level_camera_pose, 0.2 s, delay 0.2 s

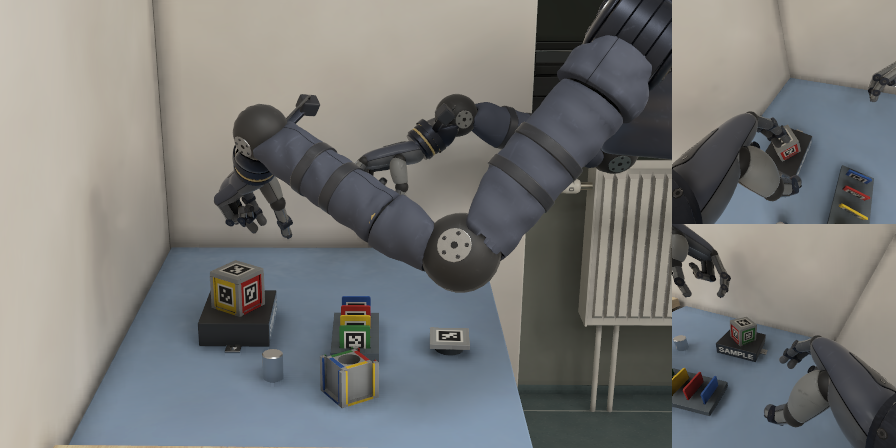R 49 567 1651, -25 87 -42, -97 -21 16, 63, tips 15 8 124, 23 86 125, 6 86 125, -10 40 66, -21 39 60. L -104 519 1444, 32 92 25, 70 -4 -71, 49, tips 15 -14 124, 24 -78 125, 6 -80 125, -10 -40 66, -21 -39 60. Camera 718, 0 34 94, 100 1 0
R512642663475587458403479516063t500500500i500500500m500500500r500500500l500500500 L474630611532592525570496429049t500500500i500500500m500500500r500500500l500500500

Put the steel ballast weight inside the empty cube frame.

L474641601506600500543498410043t500498500i500501500m500503500l500500499
